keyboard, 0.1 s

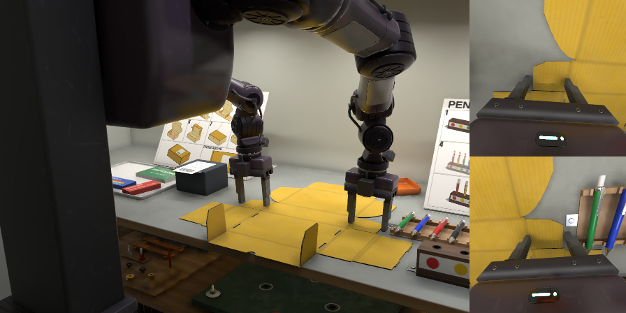R 294 449 1080, -5 100 3, 82 6 -57, 70. L 32 448 1264, 5 100 -4, 81 -7 -58, 70. Base. Camera 1264, -1 25 97, 100 5 0

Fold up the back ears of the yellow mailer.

R> a4 w2 L> d3 s3
